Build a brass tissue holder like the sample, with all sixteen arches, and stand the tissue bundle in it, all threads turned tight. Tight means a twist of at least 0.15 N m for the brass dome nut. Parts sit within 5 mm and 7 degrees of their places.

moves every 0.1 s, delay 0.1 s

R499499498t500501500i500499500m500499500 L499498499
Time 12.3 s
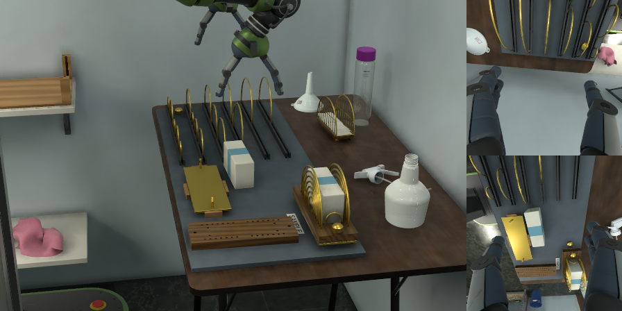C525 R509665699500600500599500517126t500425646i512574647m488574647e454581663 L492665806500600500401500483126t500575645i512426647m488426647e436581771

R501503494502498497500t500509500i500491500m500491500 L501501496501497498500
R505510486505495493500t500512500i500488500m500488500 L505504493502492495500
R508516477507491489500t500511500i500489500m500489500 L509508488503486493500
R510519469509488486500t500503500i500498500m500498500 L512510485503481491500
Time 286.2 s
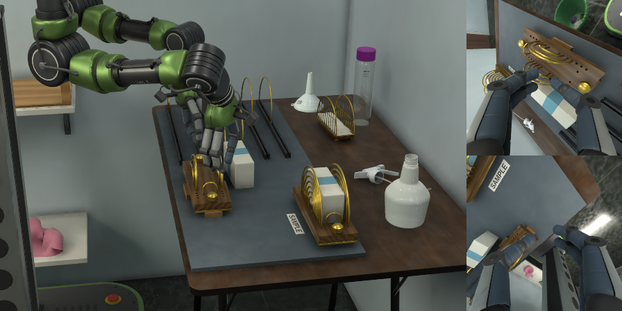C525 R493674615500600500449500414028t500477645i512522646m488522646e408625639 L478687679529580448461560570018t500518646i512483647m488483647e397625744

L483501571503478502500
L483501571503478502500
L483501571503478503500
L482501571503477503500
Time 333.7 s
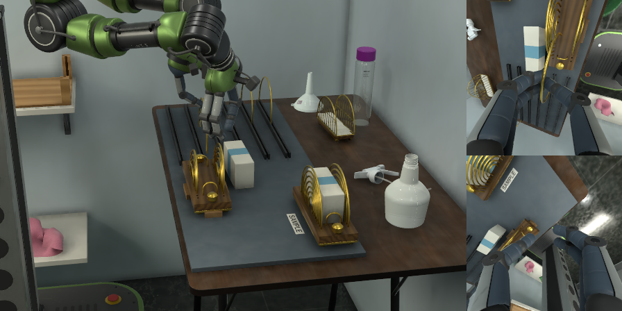C525 R493655615500600500449500414028t500477645i512522646m488522646e408607639 L480668683531595506407531483000t500504645i512494646m488494646e410603733

L489523453500500498500
L492527466
L494527478
L497523488
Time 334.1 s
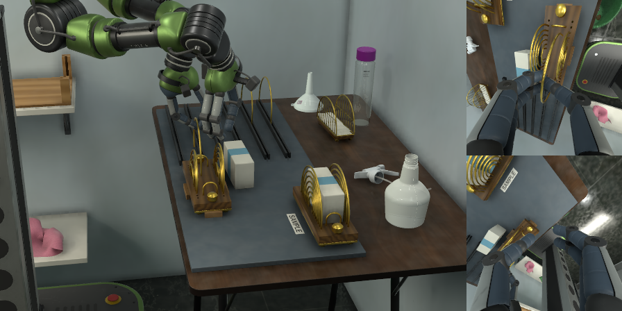C525 R493655615500600500449500414028t500477645i512522646m488522646e408607639 L477675666533594507407534483000t500504645i512494646m488494646e414600724

L498517495
hold
L498504501
L499500501499501499500
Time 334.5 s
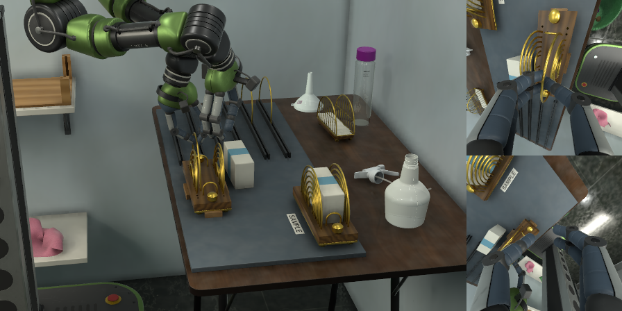C525 R494655615500600500449500414028t500477645i512522646m488522646e408607639 L477681663533594507407534483000t500504645i512494646m488494646e416598721

hold
hold
hold
hold
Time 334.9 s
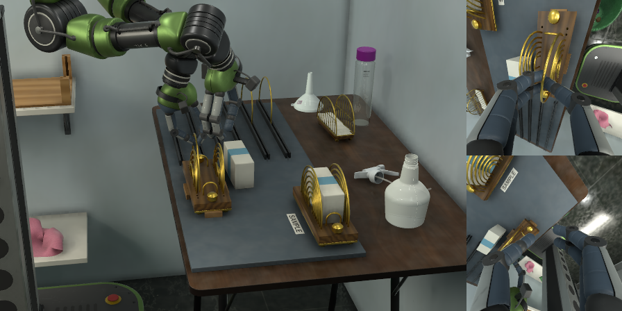C525 R493655615500600500449500414028t500477645i512522646m488522646e408607639 L477682663534594506407534484000t500504645i512494646m488494646e416599721

L498500501500499500500
L497500500
L495501500499499500500
L495501499499499500500
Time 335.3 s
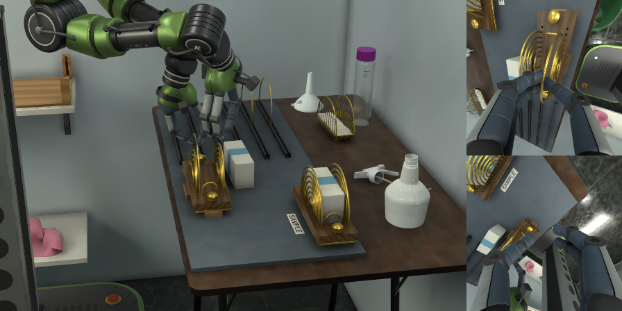C525 R493655615500600500449500414028t500477645i512522646m488522646e408607639 L477682663534594506408534483000t500504645i512494646m488494646e416599721

L495501500499498500500
L496501500
L496504500
L498506500
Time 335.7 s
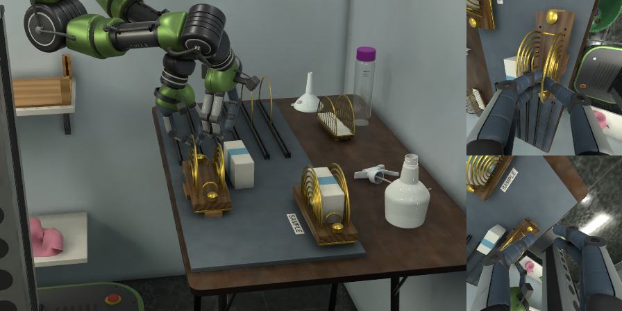C525 R493655615500600500449500414028t500477645i512522646m488522646e408607639 L475682662533594506408534481000t500504645i512494646m488494646e415599722

L498508500
L499508501
hold
hold
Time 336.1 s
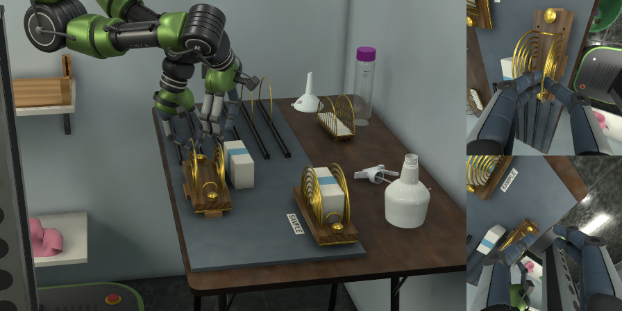C525 R493655615500600500449500414028t500477645i512522646m488522646e408607639 L475685662533594506408534481000t500504645i512494646m488494646e416599721

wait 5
L498500501
hold
hold
Lt500499499m500500499
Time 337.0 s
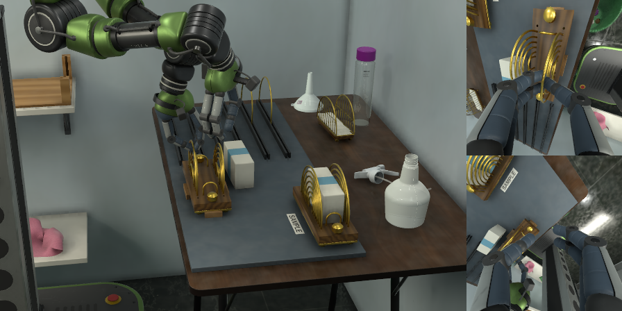C525 R493655615500600500449500414028t500477645i512522646m488522646e408607639 L475686662533594506408534481000t500504645i512494646m488494646e416599721

Lt500504500i500497500m500496500
Lt500512501i500490501m500490501
Lt500515501i500487500m500488501
hold
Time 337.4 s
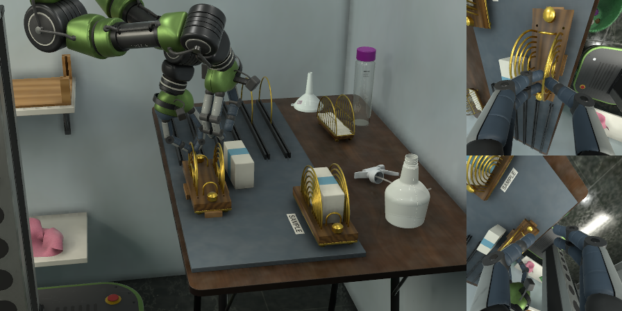C525 R493655615500600500449500414028t500477645i512522646m488522646e408607639 L475686662533594506408534481006t500511645i512489647m488488646e416599721

Li500494500
hold
hold
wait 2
L496490501t500499500i500501500m500501500
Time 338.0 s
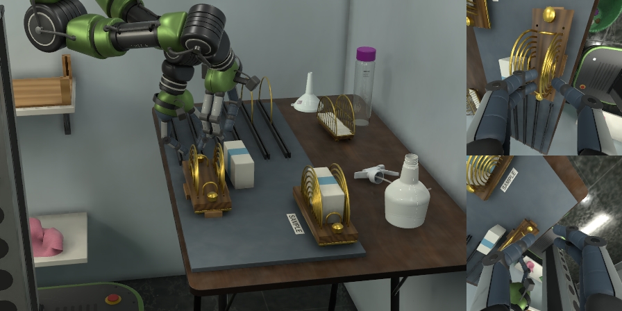C525 R493655615500600500449500414028t500477645i512522646m488522646e408607639 L475686662533594506408534481022t500520646i512481647m488481647e416599721

L494480501
L495465504500503500500
L500457511500507500500
L510461529500519501500
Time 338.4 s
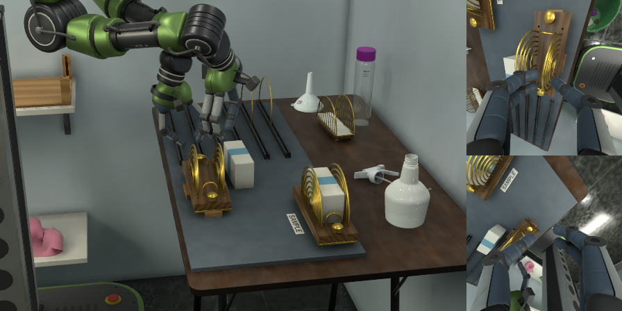C525 R493655615500600500449500414028t500477645i512522646m488522646e408607639 L474679663533594505408534482020t500519646i512482647m488482647e414600723

L519473548500530502500
L525486562500539502500
L528494568501543502500
L528498570501545501500
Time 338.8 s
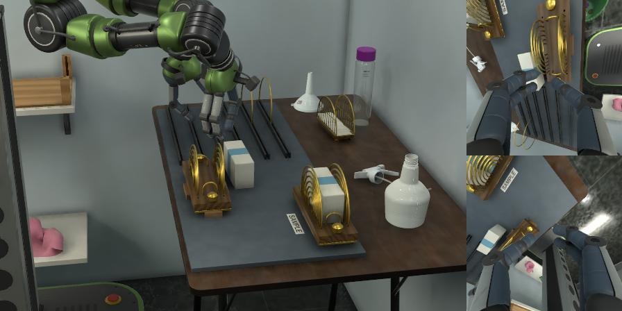C525 R493655615500600500449500414028t500477645i512522646m488522646e408607639 L480670677532595494406533513020t500519646i512482647m488482647e411602730

L528500570502546500500
L528501570502546501500
L529501570504545503500
L529501570505545503500
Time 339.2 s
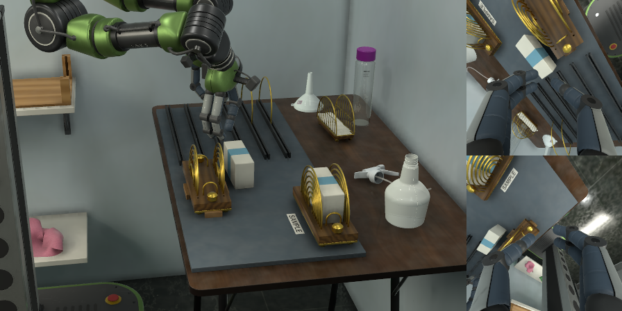C525 R493655615500600500449500414028t500477645i512522646m488522646e408607639 L489670699524595480424532557020t500519646i512482647m488482647e411604737

L529501570505545502500
L529501570504546501500
L529501570504546501500
L529501570504546500500
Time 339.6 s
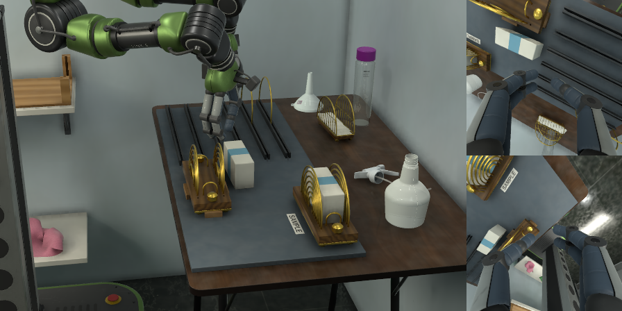C525 R494655615500600500449500414028t500477645i512522646m488522646e408607639 L497671721510596475461527588020t500519646i512482647m488482647e415603741

L530501570504546499500
L530501570504546498500
L530501570504546498500
L530501569504546498500
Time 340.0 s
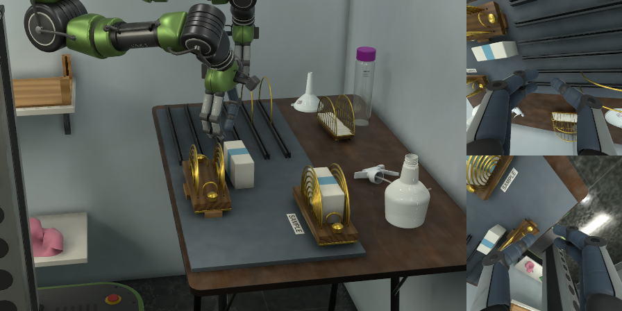C525 R493655615500600500449500414028t500477645i512522646m488522646e408607639 L506671744497597476509525596020t500519646i512482647m488482647e420602746

L531501569504546498500
L530501569504546497500
L530501569503545496500
L530506568502544496500
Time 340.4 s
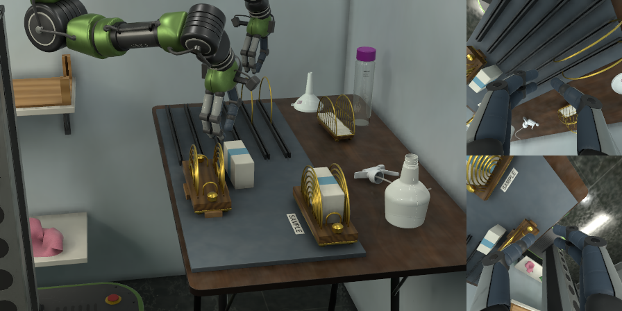C525 R493655615500600500449500414028t500477645i512522646m488522646e408607639 L515672766487598483556521580020t500519646i512482647m488482647e427599752

L528513563502542496500
L520527547502531497500
L512539528501519498500
L504543512
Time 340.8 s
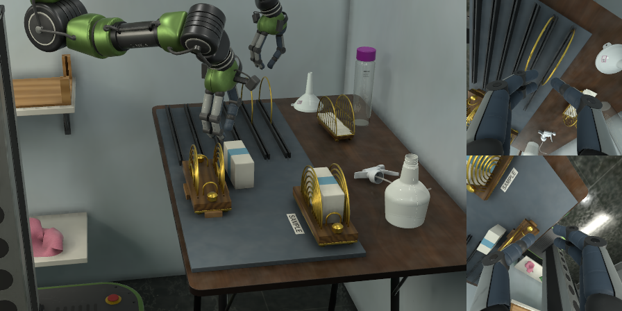C525 R493655616500600500449500414028t500477645i512522646m488522646e408607639 L523677785484598491585518550020t500519646i512482647m488482647e436594760

L501537504
L499524500
hold
hold
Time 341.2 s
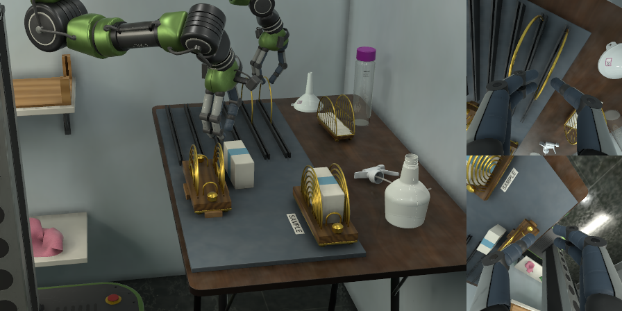C525 R494655615500600500449500414028t500477645i512522646m488522646e408607640 L524689787484598491587518546020t500519646i512482647m488482647e445587764

hold
hold
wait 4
L498498499
hold
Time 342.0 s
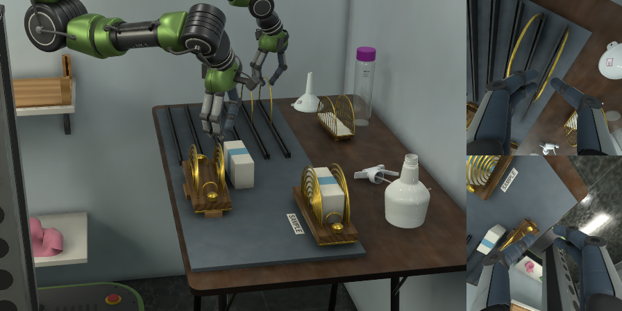C525 R493655615500600500449500414028t500477645i512522646m488522646e408607640 L524689787484598492587518546020t500519646i512482647m488482647e445587764

hold
L499499500
hold
hold
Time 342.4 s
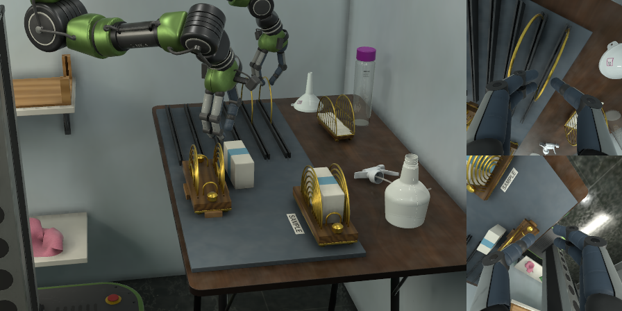C525 R493655615500600500449500414028t500477645i512522646m488522646e408607640 L524689786484598492587518546020t500519646i512482647m488482647e445587764

L499499499t500494500i500505500m500505500
L499499498
Lt500494500i500505500m500505500
Lt500494500i500505500m500505500
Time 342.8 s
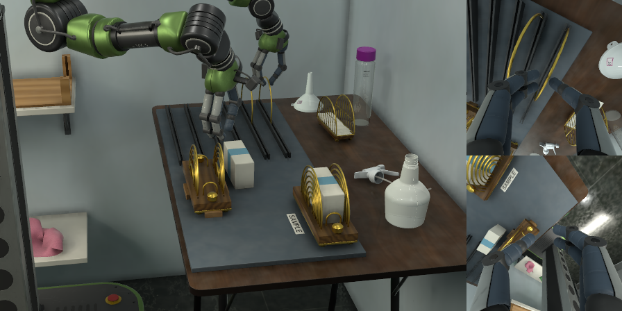C525 R493655615500600500449500414028t500477645i512522646m488522646e408607640 L524689786484598492587518546013t500515646i512485647m488485647e445587764

Lt500494500i500505500m500505500
Lt500494500i500505500m500505500
Lt500495500i500505500m500506500
L499498500t500499500i500503500m500503500
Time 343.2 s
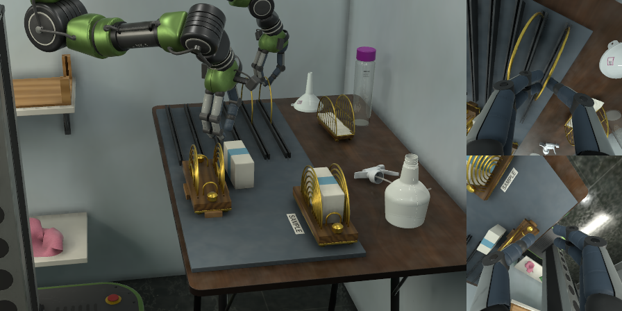C525 R493655615500600500449500414028t500477645i512522646m488522646e408607640 L524689786484598492587518546000t500508646i512491647m488491647e445587764

L498495500t500496498i500503499m500503499
L498491499t500496498
L498483499i500502499m500503499
L499474498
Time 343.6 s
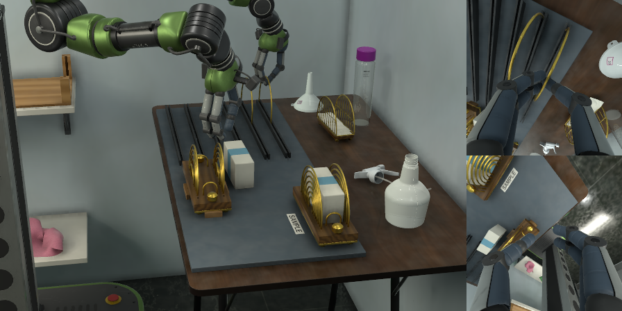C525 R494655615500600500449500414028t500477645i512522646m488522646e408607640 L524688786484598492587518546000t500505645i512494646m488493647e444588763

L497464494m500503499
L495455488500501500500t500497499m500502499
L492450479500502501500
L489448469
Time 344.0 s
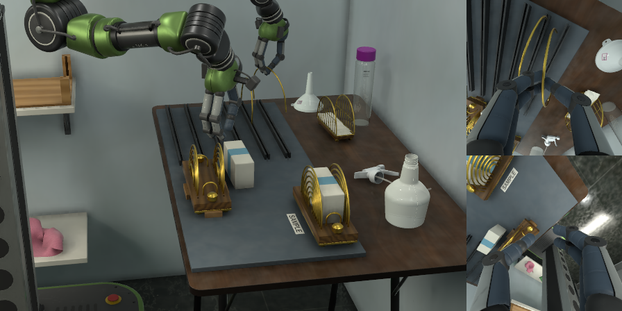C525 R493655615500600500449499414028t500477645i512522646m488522646e408607640 L524679784485598492587517546000t500504645i512494646m488495646e437593761

L486451459499503502500
L483456451499504502500
L481463444499505503500
L479471439499505503500
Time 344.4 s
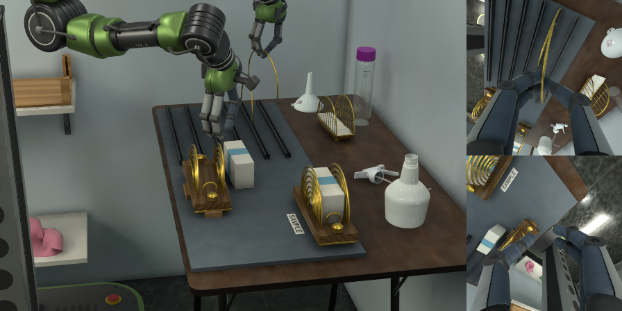C525 R493655615500600500449499414028t500477645i512522646m488522646e408607639 L520663773483598492588519543000t500504645i512494646m488494646e429598755

L478480436498505503500
L478488434498504503500
L477494433498505503500
L477498432498505503500
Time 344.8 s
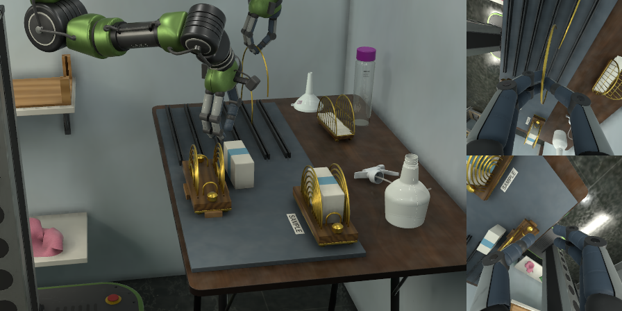C525 R493655615500600500449500414028t500477645i512522646m488522646e408607639 L514655752480598492590522538000t500504645i512494646m488494646e423601749

L477500431499505503500
L477501431499505503500
L477501431499505503500
L477502431498505503500
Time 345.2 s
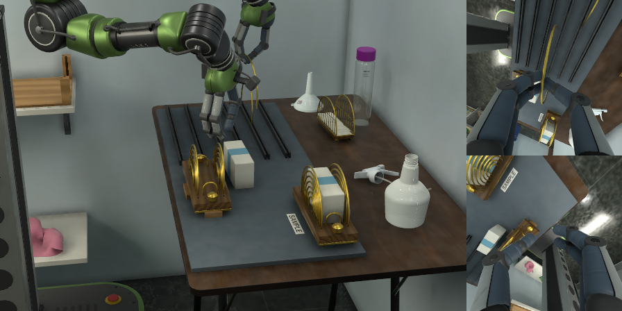C525 R493655615500600500449500414028t500477645i512522646m488522646e408607639 L507655730476597492591525533000t500504645i512494646m488494646e419602743

L476502431498505503500
L477502431498505503500
L477502431499505503500
L477502432499505503500
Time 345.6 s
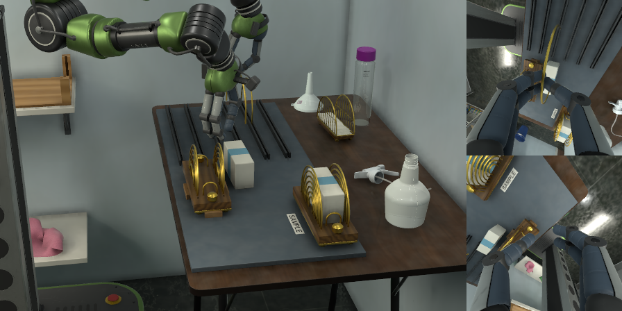C525 R493655615500600500449500414028t500477645i512522646m488522646e408607639 L501656707473596492592528527000t500504645i512494646m488494646e419601737

L477504432499505503500
L477506433499505503500
L478514438499504503500
L481522445499504502500
